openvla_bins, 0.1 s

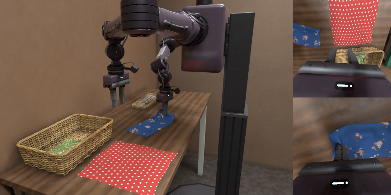R 108 87 1249, 3 96 28, -63 23 -74, 2. L -117 21 877, 3 96 28, -55 25 -80, 36. Base. Camera 489, -3 -96 -29

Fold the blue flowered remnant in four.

127 125 125 128 128 128 7 128 128 128 128 128 128 84 128 128 128
